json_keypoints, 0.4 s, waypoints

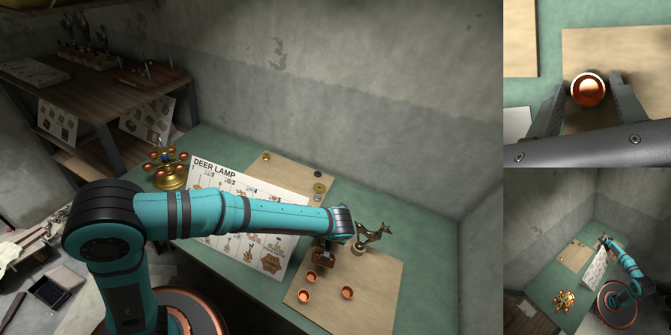R 453 -533 36, 40 -5 -91, -12 -99 0, 49. Camera -76 -372 805, 72 16 -67, 24 -97 2
{"arm": {"points": [404.8, -527.5, 145.6, 457.3, -498.7, 36.0, 449.1, -567.5, 35.8]}}

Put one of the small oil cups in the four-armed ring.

{"arm": {"points": [404.7, -528.1, 145.1, 455.6, -512.3, 35.4, 450.4, -555.3, 35.4]}}
